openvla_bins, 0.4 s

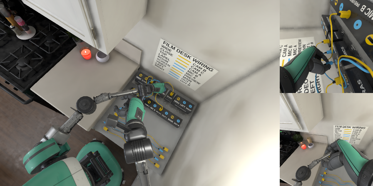R -75 38 536, -62 -10 78, 55 -77 34, 16, tips 15 25 124, 15 69 125, 6 43 74, -10 40 66, -22 39 59. L 143 -58 1027, 17 -44 88, -95 -31 3, 0, tips 16 -37 124, 16 -58 125, 7 -45 62, -10 -43 56, -22 -42 51. Base. Camera 1028, 8 -35 -93

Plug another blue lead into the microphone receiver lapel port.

128 128 128 128 128 128 44 128 128 128 128 128 128 128 128 128 128 128 128 128 128 128 127 130 132 128 128 128 0 128 128 128 128 128 128 128 128 128 128 128 128 128 128 128 128 128 128
